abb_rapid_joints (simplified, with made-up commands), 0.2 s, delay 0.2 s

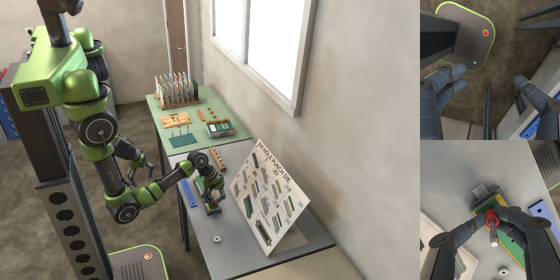R joints -17 -2 108 -27 -79 -135, 482 -149 886, -3 1 -100, -86 50 4, 10, tips 0 -14 145, 12 14 146, -12 13 146. L joints -69 -37 135 -40 -94 -98, 201 104 892, 0 0 -100, 96 29 0, 68, tips 0 43 145, 12 -42 146, -12 -42 146. Torso joints 688. Base. Camera 167 -1119 1935, 25 78 -57, 95 -32 -2
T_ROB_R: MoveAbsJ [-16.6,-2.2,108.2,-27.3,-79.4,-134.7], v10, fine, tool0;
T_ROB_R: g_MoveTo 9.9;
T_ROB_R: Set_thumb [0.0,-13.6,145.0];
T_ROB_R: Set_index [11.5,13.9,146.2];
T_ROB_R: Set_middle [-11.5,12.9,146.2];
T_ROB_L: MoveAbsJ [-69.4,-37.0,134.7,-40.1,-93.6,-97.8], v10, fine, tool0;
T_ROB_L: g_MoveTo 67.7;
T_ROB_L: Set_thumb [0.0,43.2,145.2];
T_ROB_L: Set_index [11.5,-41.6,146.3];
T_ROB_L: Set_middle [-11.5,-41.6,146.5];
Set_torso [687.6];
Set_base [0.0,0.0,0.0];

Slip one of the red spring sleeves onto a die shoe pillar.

T_ROB_R: MoveAbsJ [-16.6,-2.3,108.1,-27.4,-79.0,-134.6], v10, fine, tool0;
T_ROB_R: g_MoveTo 0.0;
T_ROB_R: Set_thumb [0.0,-7.6,143.0];
T_ROB_R: Set_index [11.5,7.9,144.2];
T_ROB_R: Set_middle [-11.5,8.0,144.3];
T_ROB_L: MoveAbsJ [-66.8,-36.6,135.3,-39.9,-93.4,-99.8], v60, fine, tool0;
T_ROB_L: g_MoveTo 63.5;
T_ROB_L: Set_thumb [0.0,39.2,145.2];
T_ROB_L: Set_index [11.5,-37.6,146.3];
T_ROB_L: Set_middle [-11.5,-37.6,146.4];
Set_base [-0.2,0.0,0.0];
